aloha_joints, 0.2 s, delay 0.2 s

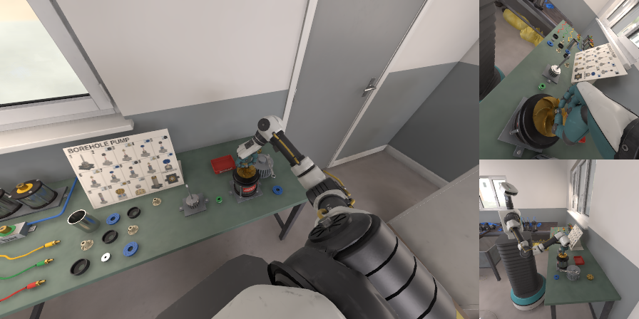R joints 20 45 97 80 -95 -56, 447 -357 171, 0 1 -100, 34 94 1, 5, tips 16 33 106, 18 61 108, 6 45 63, -10 43 56, -22 42 51. Torso joints 412. Base. Head -35 45. Camera 64 -52 716, 57 -40 -71, -57 -82 0
[0.342, 0.783, 1.701, 1.399, -1.657, -0.973, 0.05, 0.016, 0.033, 0.106, 0.018, 0.061, 0.108, 0.006, 0.045, 0.063, -0.010, 0.043, 0.056, -0.022, 0.042, 0.051, 0.412, 0.000, 0.000, 0.000, -0.611, 0.786]

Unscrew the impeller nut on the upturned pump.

[0.040, 0.877, 2.020, 0.990, -1.244, -0.080, 0.09, 0.017, 0.030, 0.106, 0.017, 0.064, 0.108, 0.006, 0.044, 0.068, -0.010, 0.042, 0.059, -0.021, 0.040, 0.053, 0.412, 0.000, 0.000, 0.001, -0.611, 0.785]
